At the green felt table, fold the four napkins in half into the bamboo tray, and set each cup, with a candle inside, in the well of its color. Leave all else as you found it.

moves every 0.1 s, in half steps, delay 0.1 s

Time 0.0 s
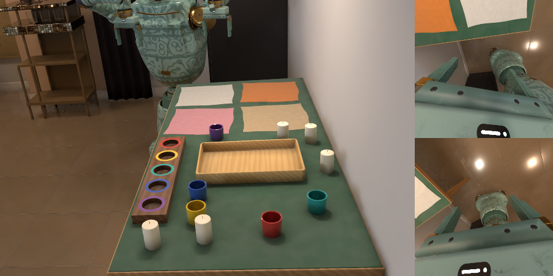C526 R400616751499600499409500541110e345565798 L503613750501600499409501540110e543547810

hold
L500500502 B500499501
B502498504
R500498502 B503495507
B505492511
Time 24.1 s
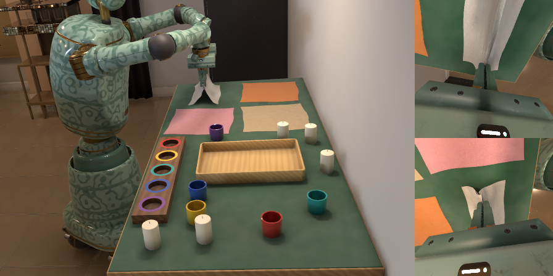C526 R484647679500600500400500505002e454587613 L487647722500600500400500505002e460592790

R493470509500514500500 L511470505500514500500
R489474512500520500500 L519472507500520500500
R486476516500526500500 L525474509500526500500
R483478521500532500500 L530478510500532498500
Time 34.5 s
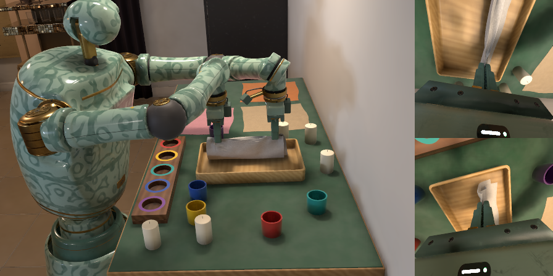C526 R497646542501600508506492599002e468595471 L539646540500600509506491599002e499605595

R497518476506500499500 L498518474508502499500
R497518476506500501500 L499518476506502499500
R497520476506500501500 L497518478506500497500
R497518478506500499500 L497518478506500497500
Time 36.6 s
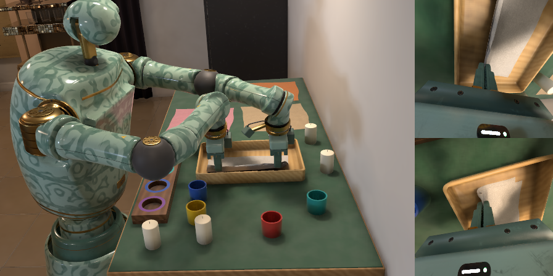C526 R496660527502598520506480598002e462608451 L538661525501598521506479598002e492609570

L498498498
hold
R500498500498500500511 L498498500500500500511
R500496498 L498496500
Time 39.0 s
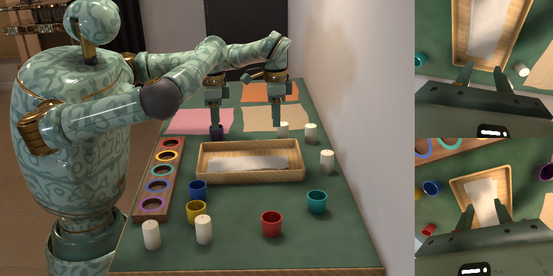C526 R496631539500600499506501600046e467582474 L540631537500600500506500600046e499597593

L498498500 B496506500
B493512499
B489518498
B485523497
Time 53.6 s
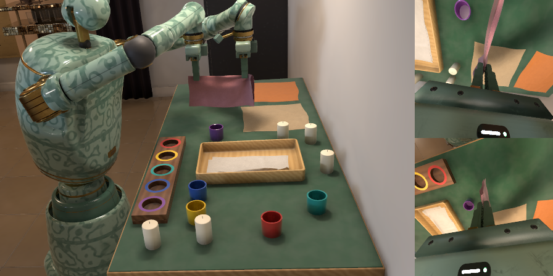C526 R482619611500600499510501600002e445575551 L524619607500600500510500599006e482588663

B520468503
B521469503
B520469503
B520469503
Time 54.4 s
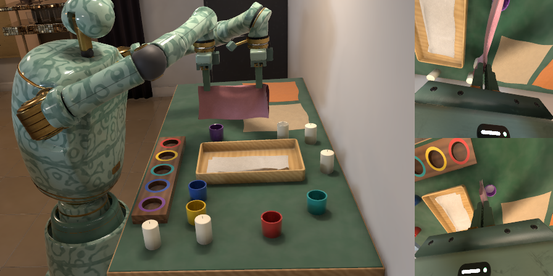C526 R491619582500600499508501600002e456575522 L533619579500600500508500600006e491588635

B516474503
B516476502
B515478502
B513479502
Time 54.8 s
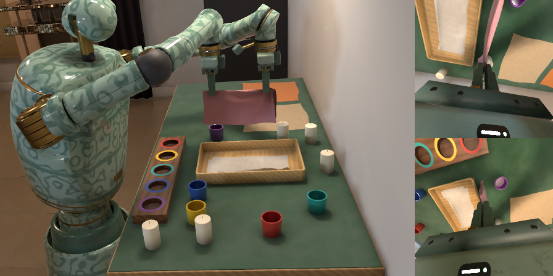C526 R495618571500600499507501600002e460575509 L537619568500600500507500600006e494588623

B511481502
B510484502
B509486501
B508489501
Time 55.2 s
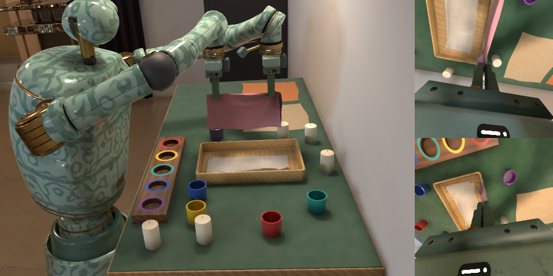C526 R498618562500600499506501600002e464575501 L540619560500600500507500600006e497588614

B506491501
B504493501
hold
B501499500
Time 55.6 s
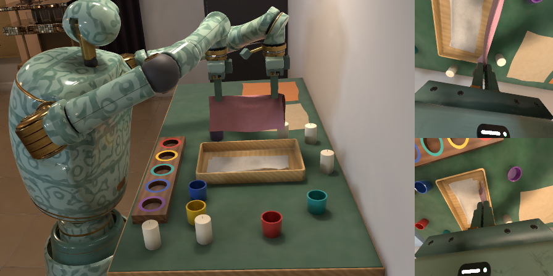C526 R499619559500600499506501600002e465575496 L542619556500600500506500600006e499588610

hold
hold
hold
hold
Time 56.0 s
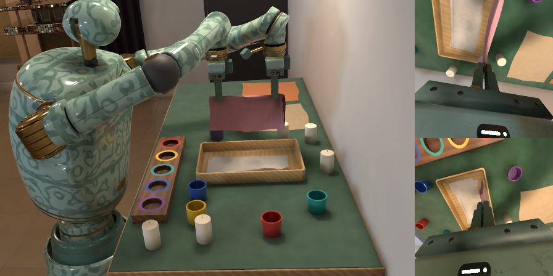C526 R499619559500600499506501600002e466575496 L542619556500600500506500600006e499588609

hold
hold
hold
hold
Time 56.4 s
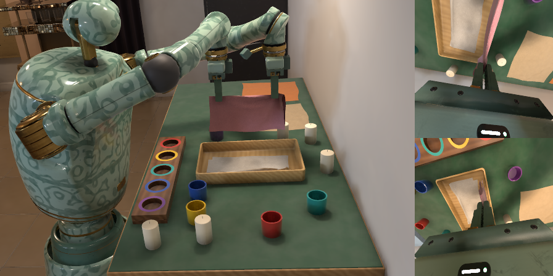C526 R499619559500600499506501600002e466575496 L542619556500600500507500600006e499588609

hold
hold
hold
hold
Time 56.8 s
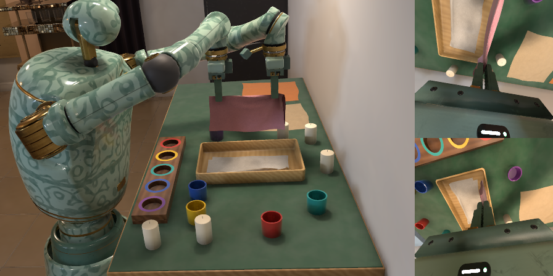C526 R499619559500600499506501600002e466575496 L542619556500600500506500600006e499588609

hold
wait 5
R498500500 L498500500
R498506500 L498506500
R498516498 L498516498
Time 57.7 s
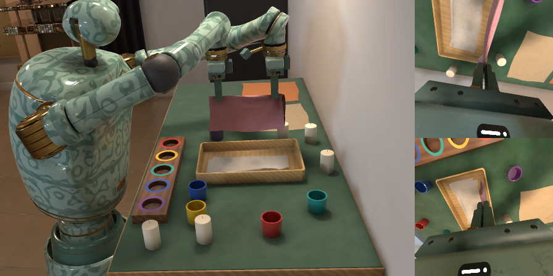C526 R499619559500600499506501600002e466575496 L542619556500600500507500600006e499588609

R498532498 L500530498
R499544496 L500544498
R497552494 L497554496
R497554494 L497554492
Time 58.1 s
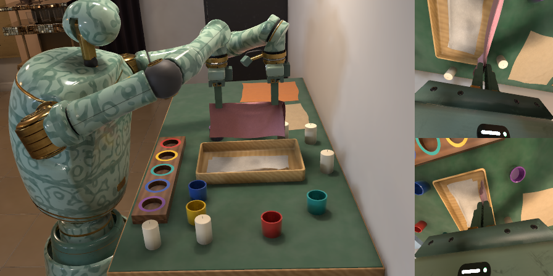C526 R499625558500600499506501600002e467579494 L542626556500600500506500600006e499593610

R497550490502500500500 L498548488502500500500
R496540486 L498540486
R497530480504500499500 L497530480502502500500
R497524478506500499500 L497524478504502499500
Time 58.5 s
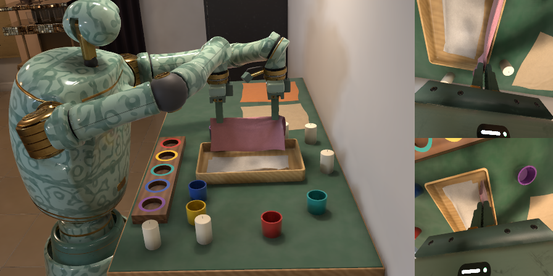C526 R499636556500600500506500600002e470585490 L542637554500600501506499600006e500601609

R497520476 L497520476506500497500
R496518474504500501500 L496518474506498497500
R496516472506500501500 L498516474504500499500
R496516472506500499500 L498516472506500499500
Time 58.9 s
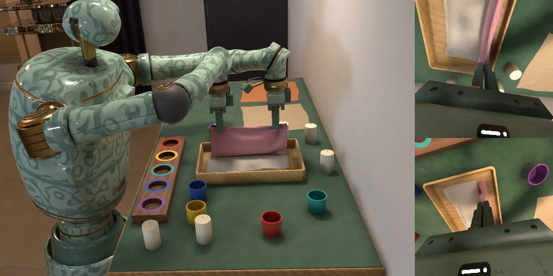C526 R499641551500600504506496600002e471590482 L541642548501600505506495600006e501603604

R496518472506500499500 L496516472506500499500
R496518474506500499500 L496516474506500499500
R496518474506500501500 L498518474506500499500
R496520474506500501500 L498520474506500497500
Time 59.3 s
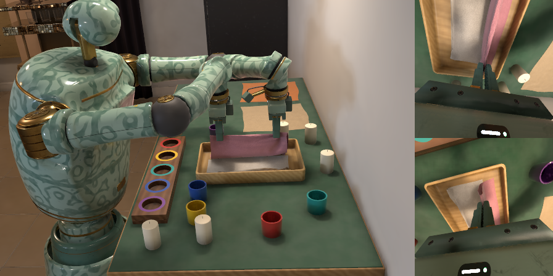C526 R498646545500600509506491599002e471594473 L541646542500600509507491599006e501604597

R496520474506500499500 L497520476506500497500
R497518476506500499500 L497518476506500499500
R495518476506500499500 L497518476506500499500
R495520476506500499500 L499518476506500499500
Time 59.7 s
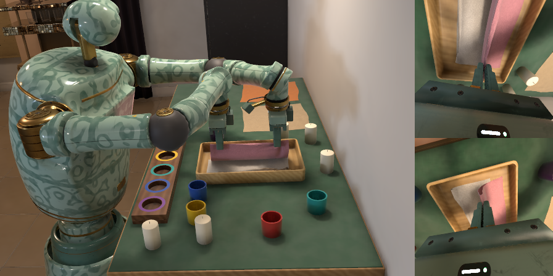C526 R498650539500599513506487599002e470599465 L540650537501599514506486599006e500606589

R495520478506500501500 L497518478506500499500
R495518478504500501500 L497518478
R495518478504500499500 L497518480504500497500
R494518483504500499500 L496518482504500497500
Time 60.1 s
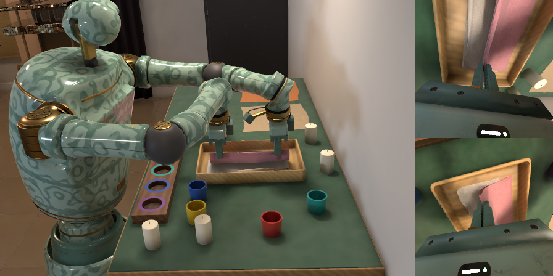C526 R497655534500598518506482598002e468603458 L540655532501598518506482598006e498607582

R494516485 L496516484
R494514489 L496512488
R497510492 L497508492
R497504496 L499504496500500500500
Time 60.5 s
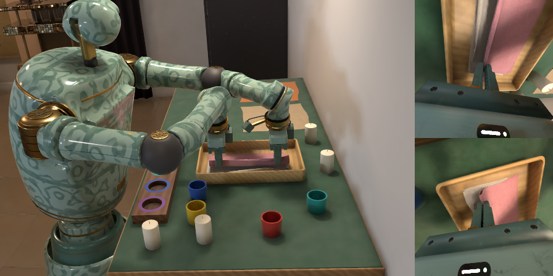C526 R496658531501598519506481598002e466606453 L539659528502598520506480598006e497609577

R498500498 L500502498
hold
hold
hold
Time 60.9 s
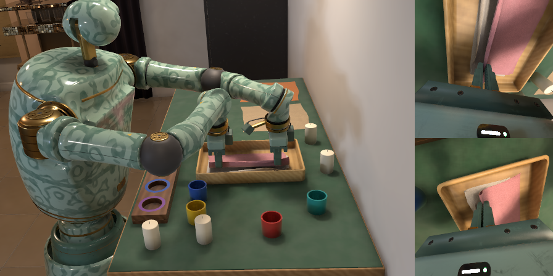C526 R496659530501598519506481598002e466606453 L539660528502598520506480598006e497610576

hold
R498500500502500500510 L500498500500500500510
R498498500502500500509 L500496500500500500505
L498496498
hold
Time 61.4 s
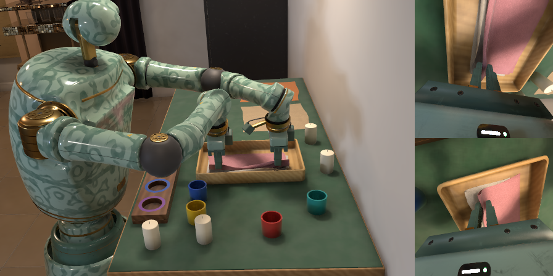C526 R496659530501598520506480598011e466607452 L539659528501598520506480598011e497610576

R498498500500500500511 L498498500500500500511
R498498498
R499496496498500500515 L500496498500500500507
R499494494494500499500 L499494492496500501500
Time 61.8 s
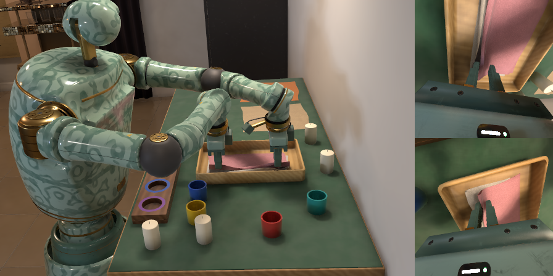C526 R496659530501598520506480598011e466607452 L539659527501598520506480598026e497610576

R499492492492500499500 L497490490492500501500
R499486490490500501500 L497486490490500499500
R498478488486500502506 L499480490486500500506
R497470494484500500500 L499470494484500502500
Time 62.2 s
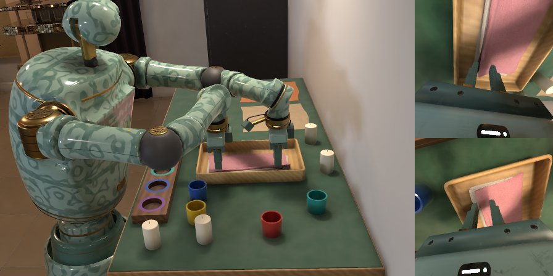C526 R496657527500599513506487599032e466603453 L539657525501599514506486599032e497609577

R498464500484498500504 L498462500484500502504
R500456500484496500500 L499456504486498500500
R499452496488492502500 L501454508488494500500
R502454488494486501500 L505454507492486501500
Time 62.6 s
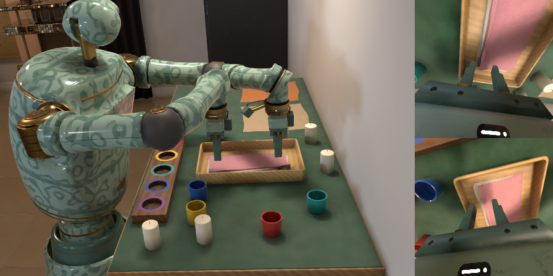C526 R496648527500600501504499600036e468594458 L539649525501600503505497600036e499607583

R507458479496480501500 L509458509496478501500
R512472470498474500500 L512472511498472500500
R516486466500468500500 L512484515500468500500
R521492463502466500500 L512492515500466500500
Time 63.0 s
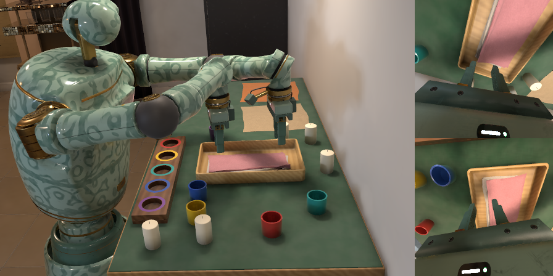C526 R498641522499600499487501599036e466586458 L541641527500600500487500599036e499602585

R523494465502466500500 L510494513500466500500
R525496464500466500500 L508496513500466500500
R525498464500466500500 L508498513500466500500
R528496466500466500500 L506498513500466500500
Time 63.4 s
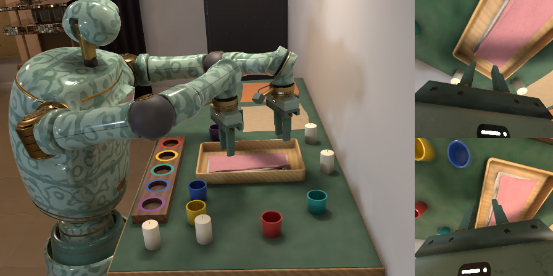C526 R504640513499600499461500592036e464584453 L544640530500600500462500592036e500599587

R530496466500464500500 L504496514500466500500
R532496467500464498500 L504496512500466500500
R532496467500466498500 L501496510500466500500
R534496469500466500500 L499496508500464500500
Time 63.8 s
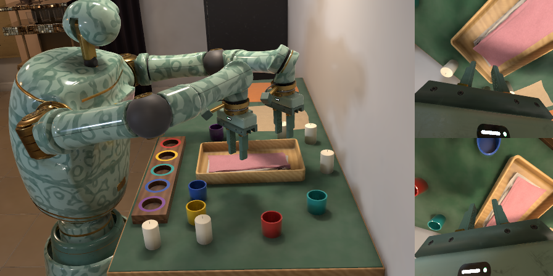C526 R511639506500600499438501579036e463583452 L545640533500600500439500579036e500598589

R534496471500466500500 L497496506500464500500
R537496473500466500500 L497496506500466500500
R537496473500464500500 L497496505498466500500
R537498475500464500500 L495496505498466500500
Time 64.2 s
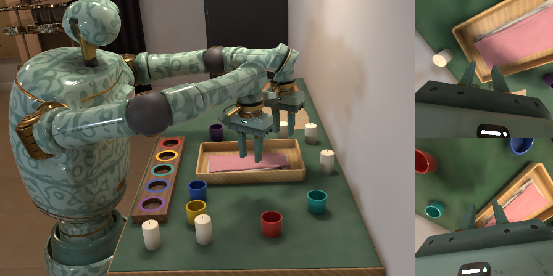C526 R519639499499600499420500560036e463582453 L545639534500600500420500560036e500596591

R539496477500466498500 L494498503500466500500
R539496478500468498500 L494496501500468500500
R536496481502470500500 L492496499500470502500
R526498486500476500500 L494498501500478502500
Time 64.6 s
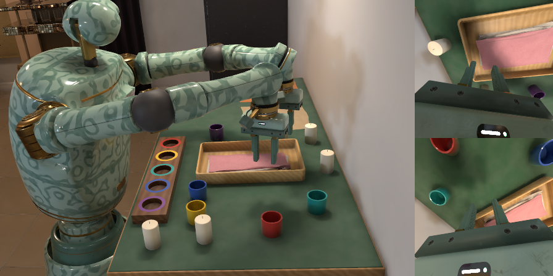C526 R528638494499600499407500537036e465582457 L544639535500600500407500537036e500595592

R517498492500484498500 L496498501500486500500
R508498497
hold
L498498500500500500500
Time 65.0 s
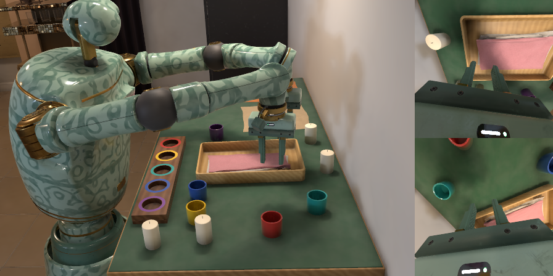C526 R531638492500600499404500528036e466583460 L543639535500600500404500528036e500594593

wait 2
B500503500
B499508501
B498515502
B498521503
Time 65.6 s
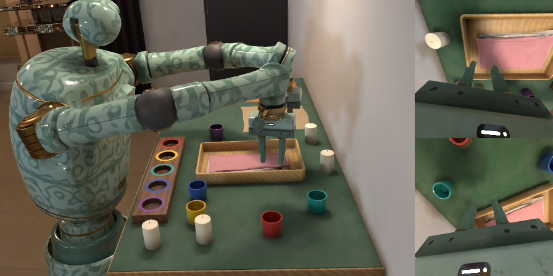C526 R531638494500600499404500528036e467583462 L543639536500600500404500528036e500594594

B497526503
L500500500 B496532504
B496537505
B496542506
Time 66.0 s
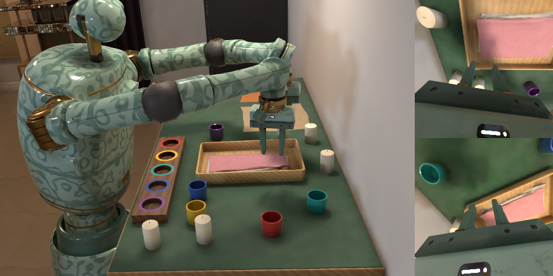C526 R533638507500600500404500527036e469583474 L545639549500600500404500527036e501594607

B495546506
B494550506
B493554507
B493558508
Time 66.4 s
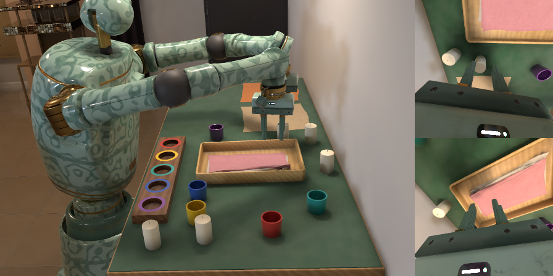C526 R537638530500600499403500525036e473583495 L547639572500600500403500525036e503594629

B493560508
B493562508
B493564508
B493565509
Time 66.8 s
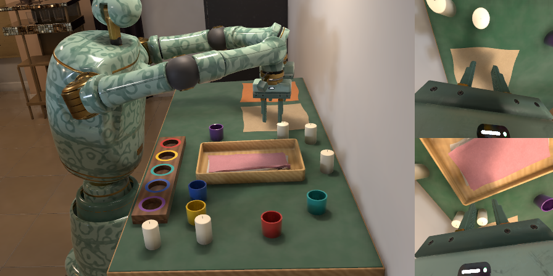C526 R540638560500600499403500523036e477583524 L550639603500600500403500523036e504594658

B492565509
B492565509
B493566508
B493564508
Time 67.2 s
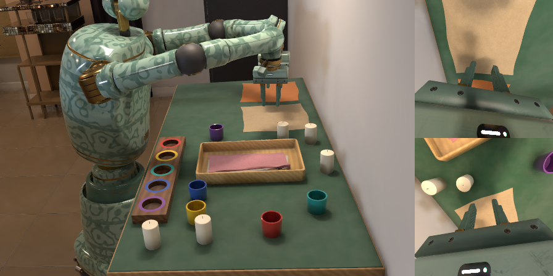C526 R543638594500600499402500520036e481583556 L552639637500600500402500520036e504594691

B493562508
B493560508
B493557507
B494554507
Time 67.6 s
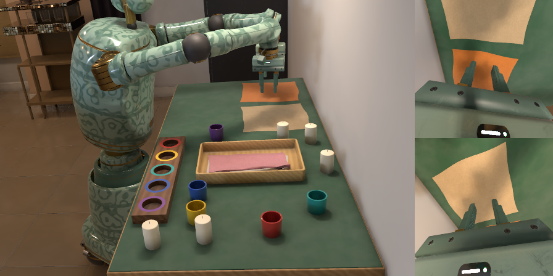C526 R545638626500600499402500518036e484583586 L553639669500600500402500518036e504594722

B494550507
B495546506
B495542506
B496537505
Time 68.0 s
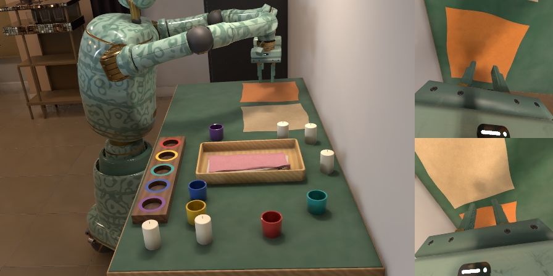C526 R547638652500600499401500516036e486583611 L553639695500600500401500516036e503594747

B496531504
B497526503
B498520503
B499514502
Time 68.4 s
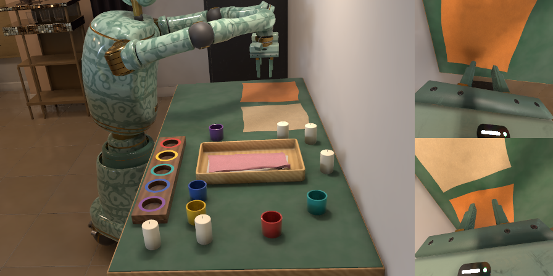C526 R547638668500600499401500514036e487583627 L553639711500600500401500515036e502594763

B499509501
hold
hold
hold
